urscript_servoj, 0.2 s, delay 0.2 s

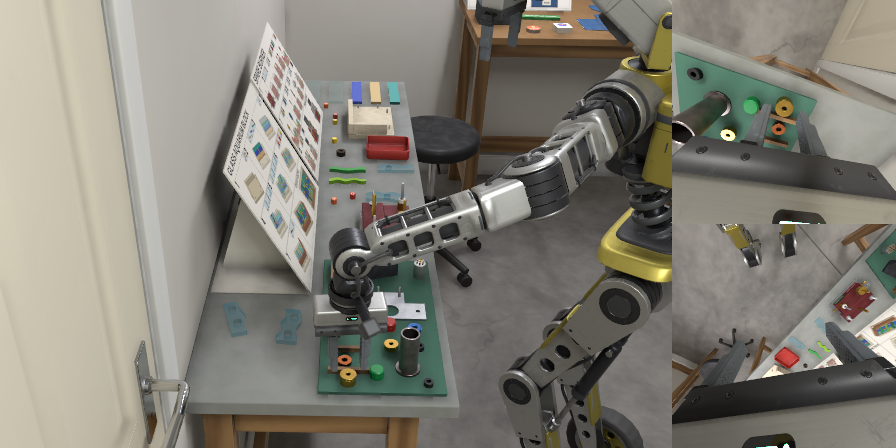R joints 132 7 -91 84 -49 97 -101, 339 36 363, 0 0 -100, 0 100 0, 110. L joints 58 101 -84 58 109 -72 -92, 195 730 52, 0 0 -100, 72 70 0, 37. Torso joints 418. Camera -366 1484 889, 53 -67 -52, -78 -62 1
servoj([2.3050, 0.1274, -1.5965, 1.4714, -0.8500, 1.7005, -1.7572]) # right
rq_move(0) # right
servoj([1.0131, 1.7701, -1.4701, 1.0153, 1.9093, -1.2552, -1.6052]) # left
rq_move(170) # left
set_torso([0.418])

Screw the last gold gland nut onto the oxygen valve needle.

servoj([2.3049, 0.1264, -1.5966, 1.4703, -0.8500, 1.7010, -1.7574]) # right
servoj([1.0110, 1.7595, -1.4839, 0.9988, 1.9243, -1.2469, -1.6149]) # left
